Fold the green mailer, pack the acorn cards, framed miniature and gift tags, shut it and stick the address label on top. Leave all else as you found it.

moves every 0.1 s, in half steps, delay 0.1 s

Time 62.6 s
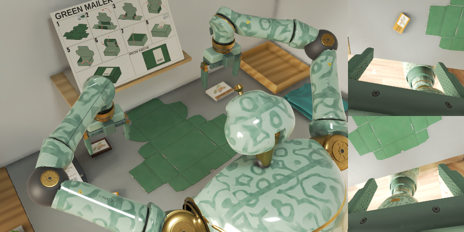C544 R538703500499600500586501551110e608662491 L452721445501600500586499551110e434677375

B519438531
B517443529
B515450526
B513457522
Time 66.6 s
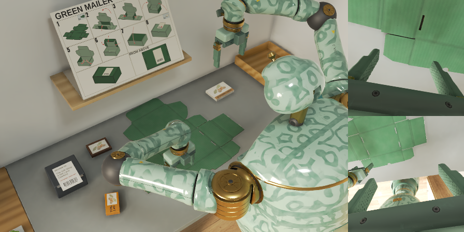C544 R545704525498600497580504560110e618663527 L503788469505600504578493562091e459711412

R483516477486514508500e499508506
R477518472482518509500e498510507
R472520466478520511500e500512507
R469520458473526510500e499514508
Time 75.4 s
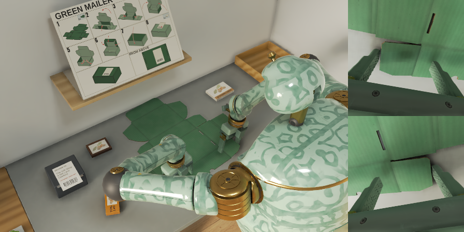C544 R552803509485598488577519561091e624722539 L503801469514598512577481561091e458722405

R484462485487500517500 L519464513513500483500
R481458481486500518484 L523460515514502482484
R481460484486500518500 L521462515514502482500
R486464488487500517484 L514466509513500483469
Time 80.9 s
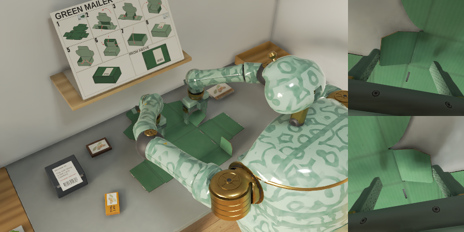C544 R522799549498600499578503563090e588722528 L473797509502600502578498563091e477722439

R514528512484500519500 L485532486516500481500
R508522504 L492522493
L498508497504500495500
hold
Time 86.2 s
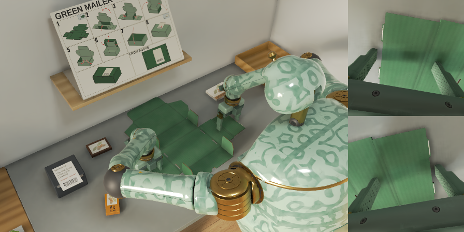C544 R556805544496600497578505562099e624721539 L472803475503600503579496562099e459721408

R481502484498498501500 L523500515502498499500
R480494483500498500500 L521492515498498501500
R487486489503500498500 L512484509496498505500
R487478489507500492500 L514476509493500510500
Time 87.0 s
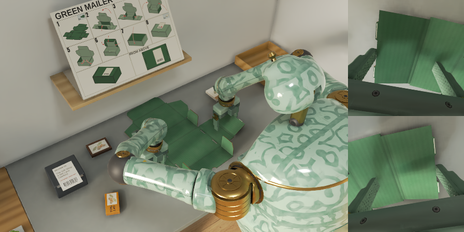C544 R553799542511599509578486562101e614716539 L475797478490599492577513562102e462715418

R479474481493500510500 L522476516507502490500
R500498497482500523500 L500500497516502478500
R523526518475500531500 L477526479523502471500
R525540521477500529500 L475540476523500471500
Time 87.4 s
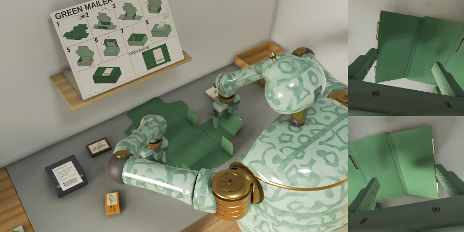C544 R554799543500600499578501562099e621717540 L474797477501600500578500562099e459717411

R518532514484500522500 L484534485519500479500
R509518506491500514500 L491520492
L498508497504500495500
hold
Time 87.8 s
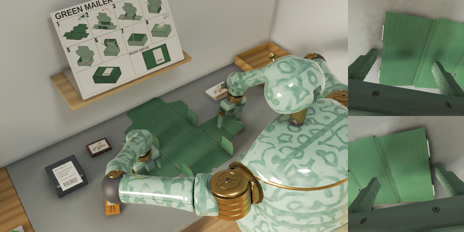C544 R556803545489599491577514562099e629722539 L472802475511599509577486562099e458722404

hold
R488508491506500491500 L514506509494498509500
R481514487511498485500 L526512518489498515500
R483504490512498486500 L521502515489500515500
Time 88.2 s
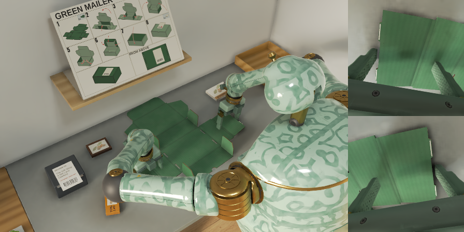C544 R555805544497600497578505563100e624722539 L474803477503600503577495563101e460722408

R490490493508500491500 L512486509493500510500e505482531
R488480491508500491500 L513478511493500510500e506476532
R487478489511498487500 L514478512489502513500
R485476486511498487500 L517476513489502513500
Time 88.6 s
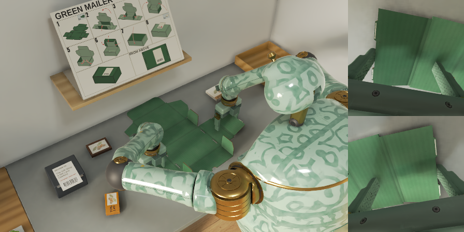C544 R554802543505600504578494563100e618718539 L475800478495600496577507563101e461717415

R482476486508500491500 L518476514493502508500
R480474483502500499500 L520474517500502500500
R484476485493498508500 L518476514507502492500
R505498504484498519500 L495498496514502482500
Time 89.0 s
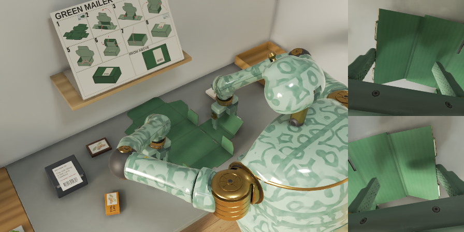C544 R551796541508599507577489563100e614715539 L478794480492599494577510563100e462714419

R528524524477500527500e578522505 L471526474520500473500
R529536526480500527500 L470538472521500475500
R518532514485500521500 L483534483517500480500
R510522507492500513500 L491522492511500487500
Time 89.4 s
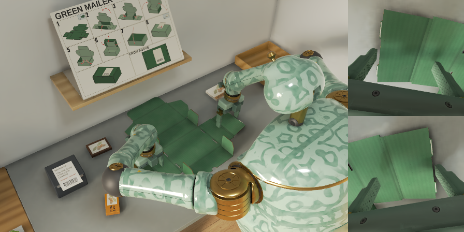C544 R556802545492599493577511563099e627720539 L473801476509599507577489563099e458720405

R502506503496500505500
R500498500
hold
R499502498502500499500 L503500500500500503500
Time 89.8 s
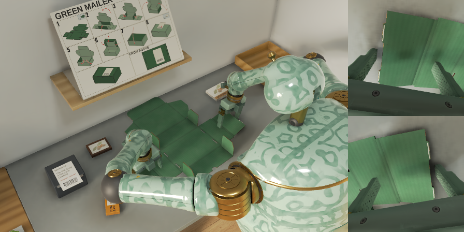C544 R556803545489599491577514563099e628721539 L473801476511599509577486563099e458721404

R490508493505500494500 L514508509494500509500
R483512487511500487500 L524512519489500513500
R485502489511500487500 L517500517489500513500
R491490494509500488500 L509488508491500512500
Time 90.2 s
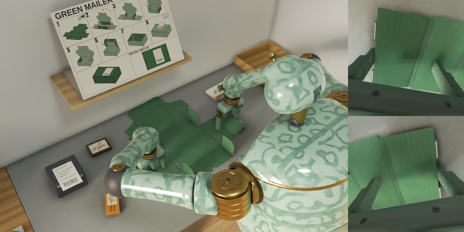C544 R555805544497600497578504563100e622721539 L475803477503600502577496564100e460721411

R490480493509498488500 L510478510491502512500
R488480491511498487500 L513478511489502513500
R487478489511498487500 L514478512489500513500
R486476488508498491500 L515476514493502510500
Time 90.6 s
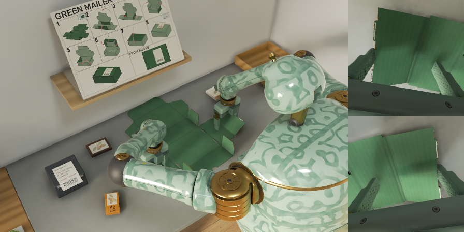C544 R553800543508599506577490563100e616717539 L477798479492599493576511564100e462717418

R484472485 L516474515500502503500
R486474488495500506500 L514476512507502492500
R508496507486500518500 L491496492514502482500
R531522525479498525500 L470522472521500475500
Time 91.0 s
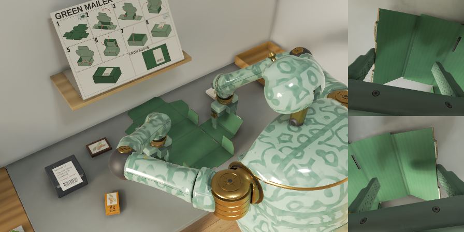C544 R552797542504600503578495563099e617715539 L478795480496600497577505563099e461715416

R531536525481498524500 L470538472519500476500
R517534517485500521500 L483536483516500481500
R508520507492500513500 L492522493509500488500
R504506502 L498506497
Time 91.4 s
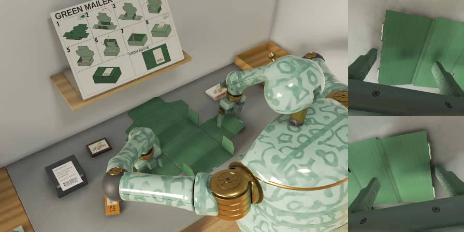C544 R557803546489599492576514563099e628722539 L473801476510599509577486563099e458721405

hold
hold
R497496490495502504500 L505496511504500495500
R494490482492502509500 L513492521507502490500
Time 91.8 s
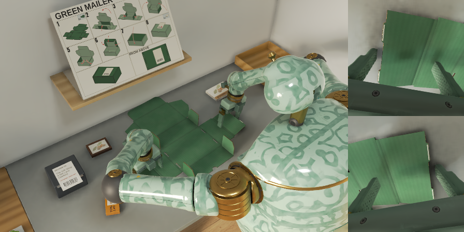C544 R556803545487599490577517562099e629722539 L474801478513599510576483562099e458722404

R491480482489502513500 L514482519511502487500
R489470485488500514500 L514472512512500486500
R488462487489500515500 L515462511514500485500
R483458483487500517500 L519458513513500483500
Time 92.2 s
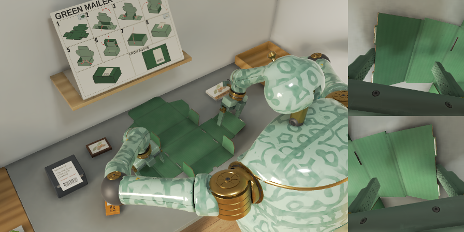C544 R555798543479596483575527560100e633721539 L476796480521596517575473560100e458721402

R477456479487500517500 L523456518513500483500
R476458481488500514500 L523458518512500486500
R482470486490500510500 L517472513507500490500
L508490504
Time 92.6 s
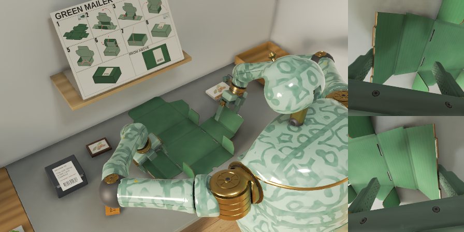C544 R551790539470592476572538558099e635720539 L479788483530592524572462558099e457720400

hold
R500500500501500502460 L502500499500500500460
R502500499501500502460 L502498499500500500460
R500500497500500500468 L502498499500500500460
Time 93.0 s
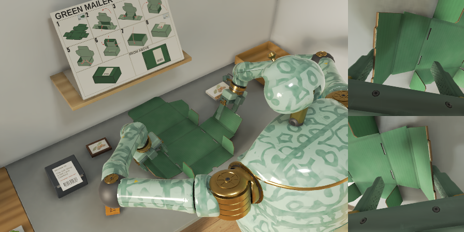C544 R551790539469592476572539558059e636720539 L480788483530592524572461558064e457720400

L501500502502500499487
hold
hold
R499502498502500499500 L502502499498500504500
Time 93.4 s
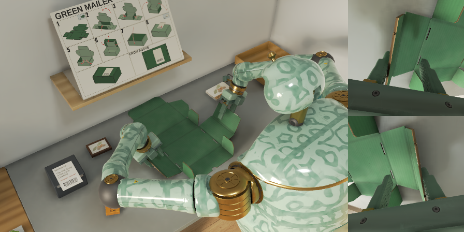C544 R551790539470592476572539558050e636720539 L480788483530592525571461558051e457721400

R494522495509500488500 L508522504489500513500
R489542488518500477500 L514540509482502523500
R487552489523500471500 L512552509477502529500e518496571
R495550496525500469464e430496499 L502548503475500531463
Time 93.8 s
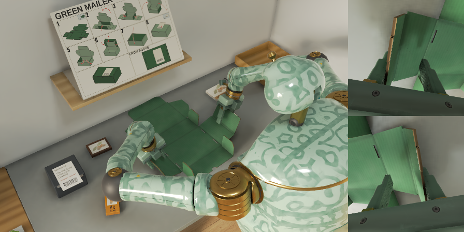C544 R549797538483597485576523561050e627720539 L482795484518597514576478561051e459720409

R512534509525500469500e443488500 L490532493478500531500
R525516517524500472500 L477514482480500530500
R515506511515500484485 L486504488486500518484
R506500505507500492500
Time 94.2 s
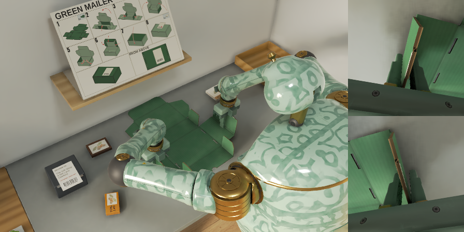C544 R552802540500600500578500563002e618718539 L479800482500600499578501563004e462718417

L496500495498500504500
L496500495
hold
hold
R504500502509500486500 L497498500489500513500
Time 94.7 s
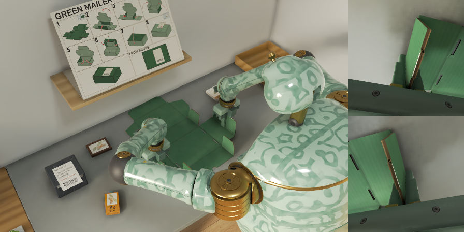C544 R552802540501600501578499563002e618718539 L479800482499600499578501563004e462718418

R503498500520500473500 L500496500482500526500
R499488498523500471500 L502486503478500531500
R494476495520498473500 L505476506480502527500
R491468492515498479500 L509468508485502521500
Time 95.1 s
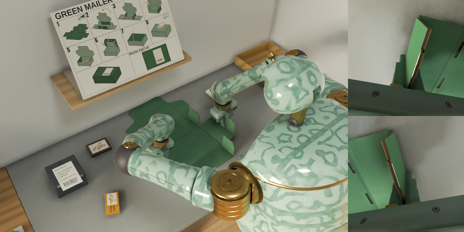C544 R551799540519597516576475560002e605714537 L479797483481597484575525561004e468714429

R489464488511498485500 L513462511489500515500
R487460485506500491500 L518458514494500509500
R481458481504500495500 L522458516496500505500
R476460478 L526460518
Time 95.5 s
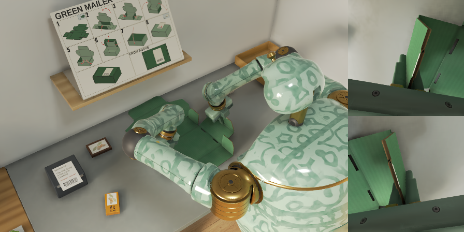C544 R549792538526594521574466559002e598708535 L482790485474594479573534559003e472708436

R476464478 L526464518
R484478485 L518478514
hold
hold
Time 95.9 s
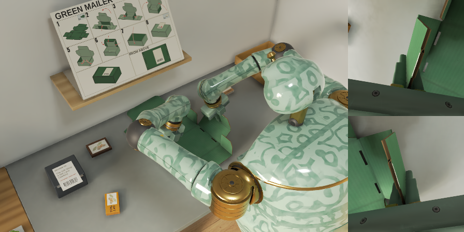C544 R545787534527594521574466558002e595705534 L486785488473594478573535559003e475706439

hold
R502498499500498500513 L502500499500500500513
hold
hold
